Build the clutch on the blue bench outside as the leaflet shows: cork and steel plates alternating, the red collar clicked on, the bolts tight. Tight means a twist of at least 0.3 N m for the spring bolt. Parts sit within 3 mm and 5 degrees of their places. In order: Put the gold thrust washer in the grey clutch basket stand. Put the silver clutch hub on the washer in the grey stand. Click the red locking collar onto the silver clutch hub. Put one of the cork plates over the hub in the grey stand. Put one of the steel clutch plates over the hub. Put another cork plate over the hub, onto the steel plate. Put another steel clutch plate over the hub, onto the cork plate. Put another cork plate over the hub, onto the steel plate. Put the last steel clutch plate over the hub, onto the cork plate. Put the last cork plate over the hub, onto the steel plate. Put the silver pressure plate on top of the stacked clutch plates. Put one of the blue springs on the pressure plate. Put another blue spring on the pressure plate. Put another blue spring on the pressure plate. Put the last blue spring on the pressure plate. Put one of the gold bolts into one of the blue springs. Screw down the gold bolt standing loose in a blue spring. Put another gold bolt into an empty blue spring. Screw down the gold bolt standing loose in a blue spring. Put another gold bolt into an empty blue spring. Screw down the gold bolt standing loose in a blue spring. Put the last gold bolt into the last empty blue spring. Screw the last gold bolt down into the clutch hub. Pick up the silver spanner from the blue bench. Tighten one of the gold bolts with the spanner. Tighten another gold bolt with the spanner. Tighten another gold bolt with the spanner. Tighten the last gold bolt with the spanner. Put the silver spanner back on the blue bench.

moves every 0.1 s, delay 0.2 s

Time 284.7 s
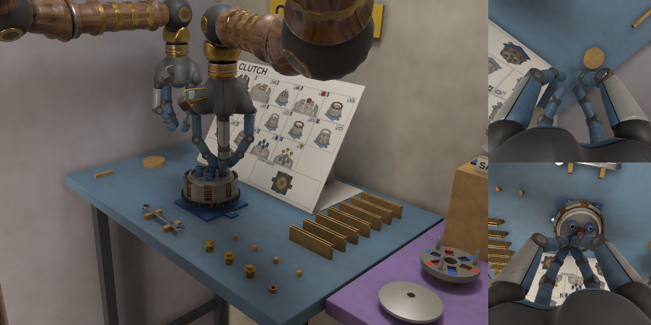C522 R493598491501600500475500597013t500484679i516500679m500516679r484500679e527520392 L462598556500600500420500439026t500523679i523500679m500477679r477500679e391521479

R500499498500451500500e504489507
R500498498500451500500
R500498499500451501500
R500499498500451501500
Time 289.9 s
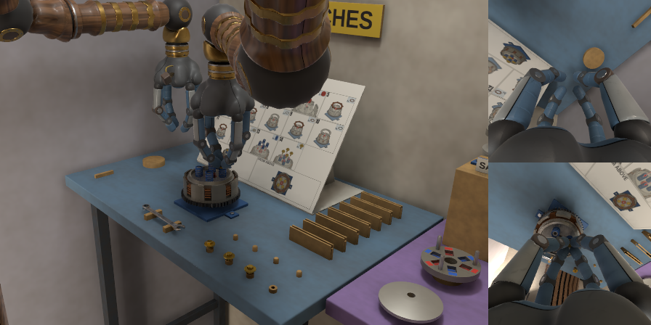C522 R493598491500600500553500415010t500484679i515500679m500514678r486500678e514528388 L462598556500600500420500439026t500523679i523500679m500477679r477500679e391521479

R500499498500481500500m500502501
R501499499500461501500
R501499499500451501500
R501498498500450500500
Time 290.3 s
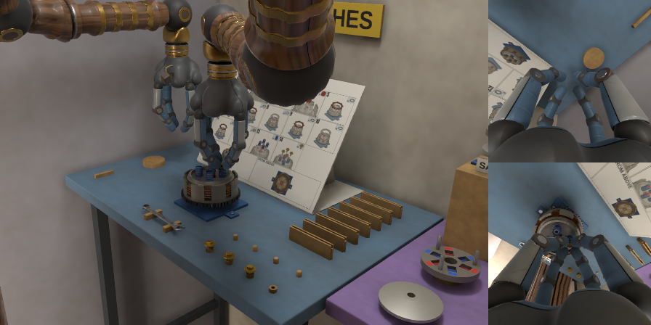C522 R493598491500600500576500435012t500484679i516500679m500516679r484500679e516527389 L462598556500600500420500439026t500523679i523500679m500477679r477500679e391521479

R499498498500450500500
R500499498500449501500e508490507
R501499498500449501500
R501499498500450500500
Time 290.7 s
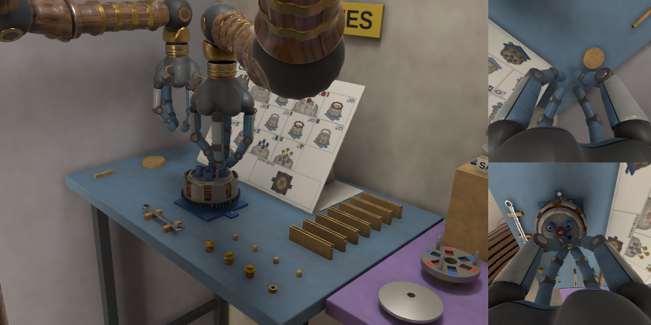C522 R493598491500600499600500506012t500484679i516500679m500516679r484500679e519525390 L462598556500600500420500439026t500523679i523500679m500477679r477500679e391522479

R500499498500450500500
R499499498500449501500
R500498498500450501500e506488507
R501498499500450500500
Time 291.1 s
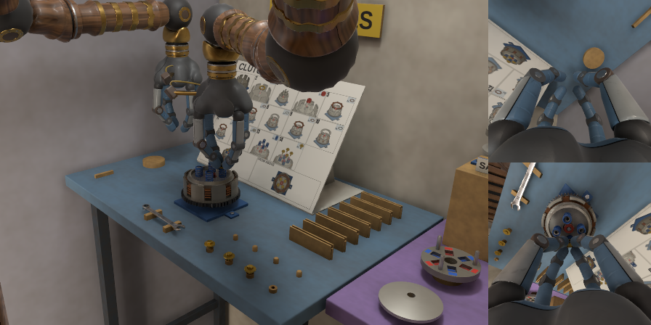C522 R493598491500600500567500574012t500484679i516500679m500516679r484500679e523524390 L462598556500600500420500439026t500523679i523500679m500477679r477500679e391522479

R501498499500449500500
R500500498500450501500
R500499498500451501500
R500498498500451500500e504489507
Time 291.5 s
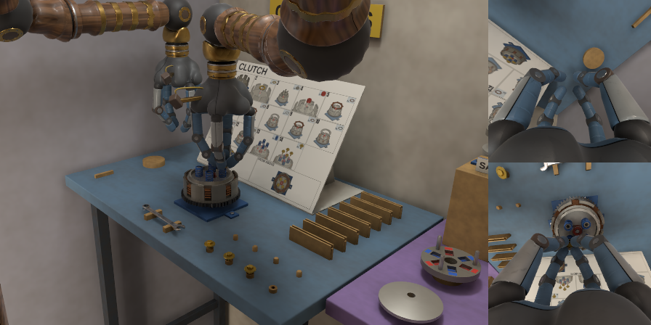C522 R493598491500600500498500600012t500484679i516500679m500516679r484500679e526521392 L462598556500600500420500439026t500523679i523500679m500477679r477500679e391521479

R500498498500451500500
R500499498500452500500
R500499498500452500500
R500499498500452500500
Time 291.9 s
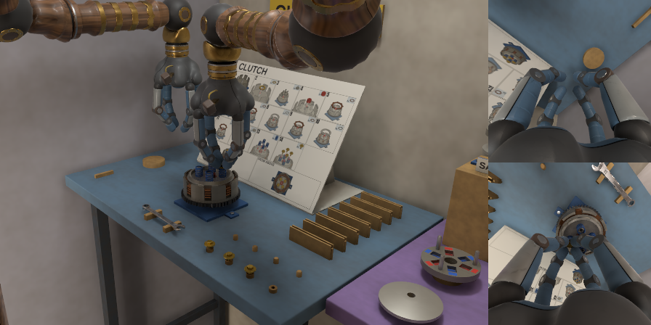C522 R493598491501600500431500572012t500484679i516500679m500516679r484500679e529518393 L462598556500600500420500439026t500523679i523500679m500477679r477500679e391522479

R500499498500452501500e502489507
R500498498500452501500
R501498499500452500500
R499499498500451500500
